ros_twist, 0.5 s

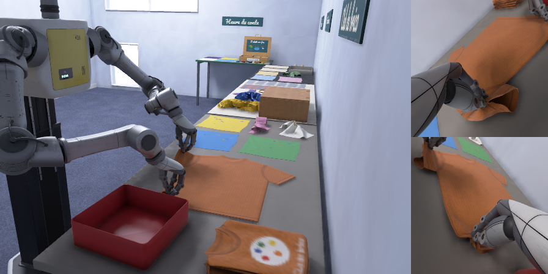R 594 -151 35, -9 0 -100, 70 71 -6, 0, tips 18 49 134, 27 55 136, 5 52 135, -11 51 132. L 526 174 62, -5 0 -100, -98 21 5, 0, tips 17 -44 135, 27 -54 136, 6 -54 136, -11 -51 132. Base. Camera 997 -1086 586, -27 91 -33, 96 30 3

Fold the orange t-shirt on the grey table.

right_twist: {linear: {x: 0.020, y: -0.001, z: 0.028}, angular: {x: 0.00, y: 0.15, z: 0.00}}
right_gripper: {position: 0.000}
right_thumb: {thumb_x: 0.000, thumb_y: 0.000, thumb_z: 0.000}
right_index: {index_x: 0.000, index_y: 0.000, index_z: 0.000}
right_middle: {middle_x: 0.000, middle_y: 0.000, middle_z: 0.000}
right_ring: {ring_x: 0.000, ring_y: 0.000, ring_z: 0.000}
left_twist: {linear: {x: 0.062, y: 0.000, z: 0.068}, angular: {x: 0.01, y: 0.09, z: 0.00}}
left_gripper: {position: 0.000}
left_thumb: {thumb_x: 0.000, thumb_y: 0.000, thumb_z: 0.000}
left_index: {index_x: 0.000, index_y: 0.000, index_z: 0.000}
left_middle: {middle_x: 0.000, middle_y: 0.000, middle_z: 0.000}
left_ring: {ring_x: 0.000, ring_y: 0.000, ring_z: 0.000}
cmd_vel: {linear: {x: 0.000, y: 0.000}, angular: {z: 0.000}}
